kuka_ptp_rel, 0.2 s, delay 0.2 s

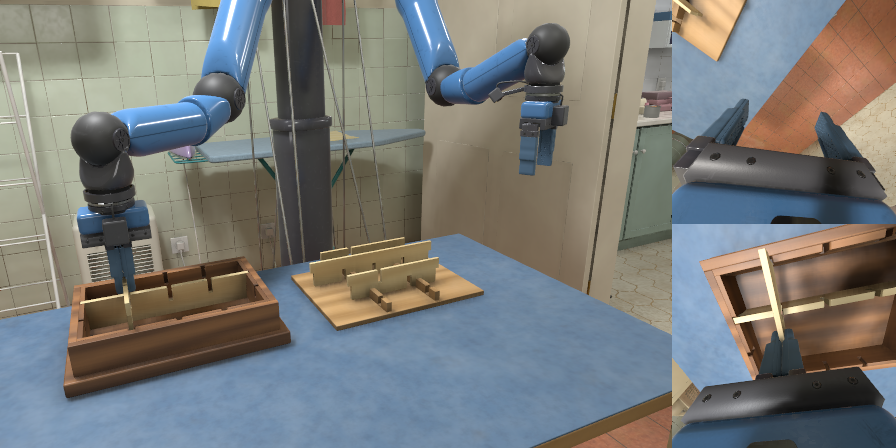R joints 55 28 64 -1 -93 -43, 374 -640 925, -2 0 -100, 21 98 0, 5. L joints -12 27 85 0 -112 28, 575 111 1037, 0 0 -100, -28 96 0, 94. Torso joints 817. Camera 1163 -796 1252, -77 55 -31, 59 81 -3

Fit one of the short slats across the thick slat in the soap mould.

R: PTP_REL {A1 -0.08, A2 0.26, A3 -1.47, A4 0.00, A5 1.22, A6 0.10}
R: GRIP(0.4)
